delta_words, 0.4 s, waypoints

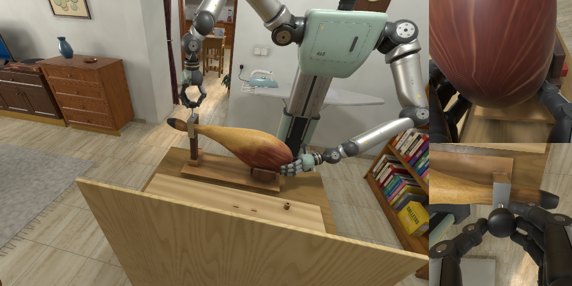R -82 366 801, -1 100 1, -100 -1 7, 31, tips 0 -24 145, 23 18 146, 0 25 147, -23 19 146. L 345 633 698, -95 31 -1, 10 33 94, 83, tips 0 52 144, 23 -61 147, 0 -49 147, -23 -28 146. Base. Camera 746, 2 59 81, 100 -4 0

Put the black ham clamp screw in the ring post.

R right 1 down 5 away 1 close 15t500503499i500501500m500494499r500501500 L left 1 up 1 away 1 tipaway 0 close 15t500489500i500505501m500506500r500502500
